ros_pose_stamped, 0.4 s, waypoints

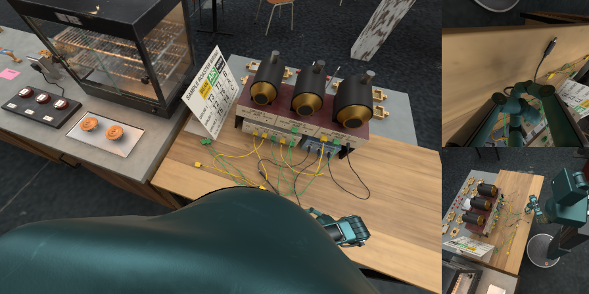R 323 -254 37, 33 52 -79, 42 66 62, 12, tips 0 30 106, 6 3 148, -6 3 148. Base. Head 19 60. Camera 93 22 851, 47 16 -87, 33 -94 0
pose: {position: {x: 0.3225, y: -0.2538, z: 0.0372}, orientation: {x: 0.264, y: 0.908, z: 0.313, w: 0.091}}
gripper: {position: 0.0121}
thumb: {thumb_x: 0.0000, thumb_y: 0.0296, thumb_z: 0.1065}
index: {index_x: 0.0059, index_y: 0.0034, index_z: 0.1483}
middle: {middle_x: -0.0058, middle_y: 0.0033, middle_z: 0.1482}
base: {forward: 0.0000, left: 0.0000, turn_left: 0.000}
head: {pan: 0.334, tilt: 1.052}

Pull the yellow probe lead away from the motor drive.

pose: {position: {x: 0.3205, y: -0.2601, z: 0.0379}, orientation: {x: 0.260, y: 0.909, z: 0.314, w: 0.090}}
gripper: {position: 0.0100}
thumb: {thumb_x: 0.0000, thumb_y: 0.0286, thumb_z: 0.1041}
index: {index_x: -0.0050, index_y: -0.0030, index_z: 0.1412}
middle: {middle_x: 0.0045, middle_y: -0.0032, middle_z: 0.1411}
